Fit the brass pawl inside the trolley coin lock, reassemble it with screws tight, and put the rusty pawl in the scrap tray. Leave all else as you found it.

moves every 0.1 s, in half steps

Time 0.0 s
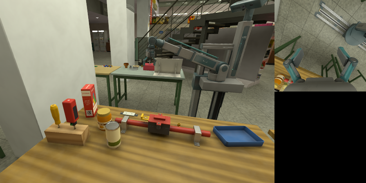C523 R523565566493599507593504536096e551517563

hold
R500496500
R500486500e500486500
R500468500e500468500
R500450500e498450499
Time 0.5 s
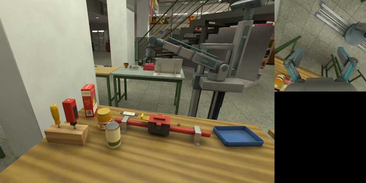C523 R523564566493599507593504536096e551515563

R500436500e499438502
R500436500e500436500
R500436500e498436499
R500442500e500442500
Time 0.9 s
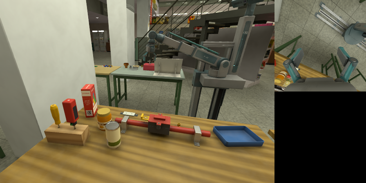C523 R523552565493599507593504536096e551505563

R500446500e500446500
R500446500e500446500
R500444500e500444500
R500442500e500442500
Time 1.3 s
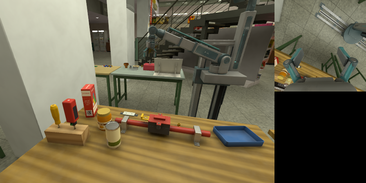C523 R523543565493599507593504536096e551495563

R500446500e500446500
R500456500e501454503
R500472500e499472502
hold
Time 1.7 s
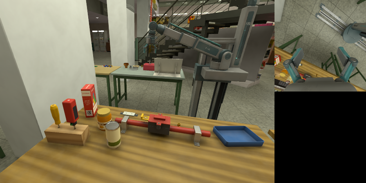C523 R523535565493599507593504536096e551487563

hold
hold
hold
B500498500
B500494500
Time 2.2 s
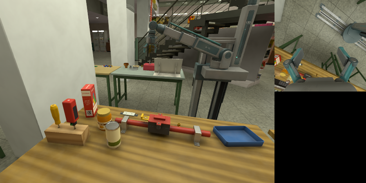C523 R523535566493599507593504536096e551487563

B500487500
B500480500
B500473500
B500467500
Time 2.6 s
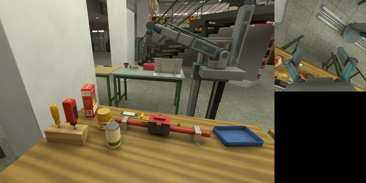C523 R516535567493599507593504536096e543487565

B500461500
B500455500
B500450500
B500445500
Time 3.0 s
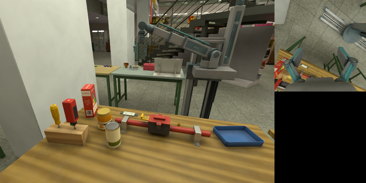C523 R498535571493599507593504536096e526487569

B500441500
B501437500
B501433500
B500430500
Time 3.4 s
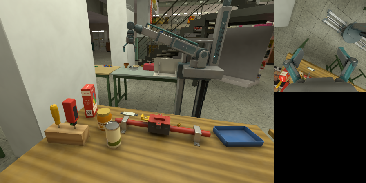C523 R472535577493599507593504536096e500487575

B500428499
B500427499
B500426500
B500425500
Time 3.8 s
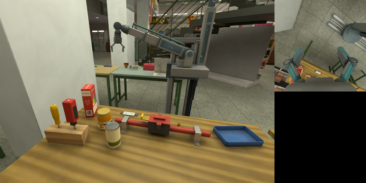C523 R442535585493599507593504536096e470487582

B500425500
B501425500
B501427500
B500429500
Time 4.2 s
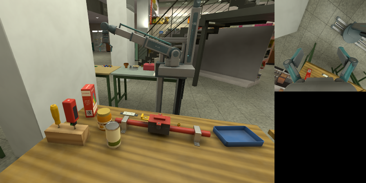C523 R411535592493599507593504536096e439487589

B500432500
B500434500
B500438500
B500442500
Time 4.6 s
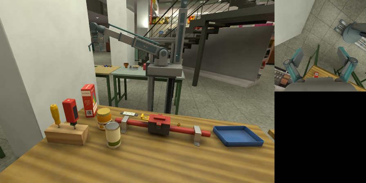C523 R384535598493599507593504536096e412487596

B500447500
B500452500
B501458500
B501463500
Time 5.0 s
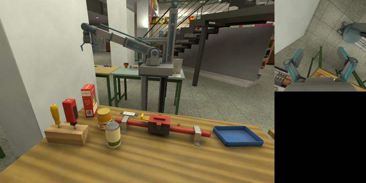C523 R364535603493599507593504536096e391487600

B500469500
B499476500
B500483499
B501489500
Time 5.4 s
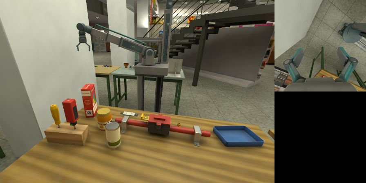C523 R353535606493600507593504536096e381487603

hold
hold
hold
hold
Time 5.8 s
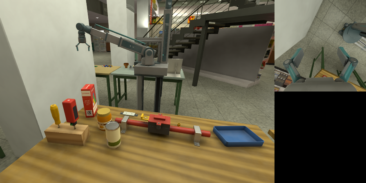C523 R352535606493599507593504536096e380487603

hold
hold
hold
R500500500
hold
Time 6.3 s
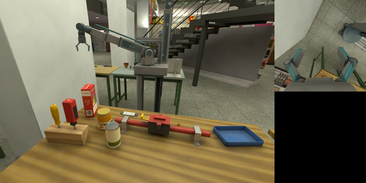C523 R352535606493599507593504536096e380487603

hold
R508504482502498501500
R518508457503494502500
R533514422507490504500
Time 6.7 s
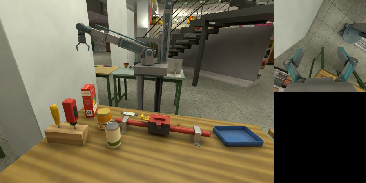C523 R354536602492599508593504537096e381487601

R548518394510486506500
R559522370512482507500
R565524355514480508500
R568526347513480510500
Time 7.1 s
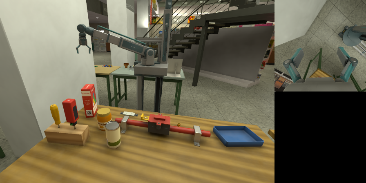C523 R362539584488598513589505545096e392491582

R568526343515480511500
R571526342515478511500
R570526344514478508500
R570526344514478508500
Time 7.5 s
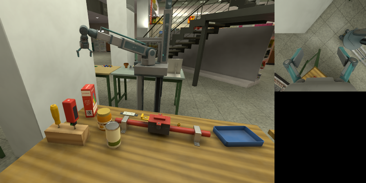C523 R374543555479596521582505557096e406496557

R570528344514480508500
R568528343514478508500
R569526341514478508500
R568526343514478508500
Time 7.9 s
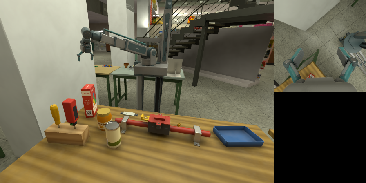C523 R386548529472592526574504567096e419501532

R570526344513480510500
R570526344513480510500
R571526342513478510500
R569528341512478511500
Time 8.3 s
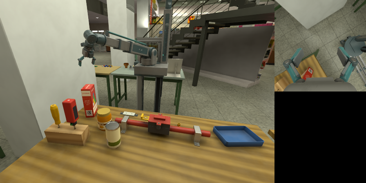C523 R395552507464589529566502575096e432507508

R569526341510478510500
R568528343509478512500
R570526344509478512500
R568526343508478514500
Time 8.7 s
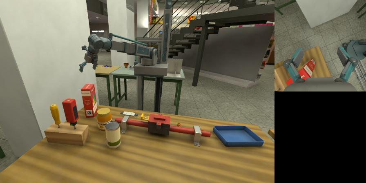C523 R408557477453583530555501583096e445513485

R569526341505478515500
R569526341504480516500
R571528342505478515500
R569526341505478515500
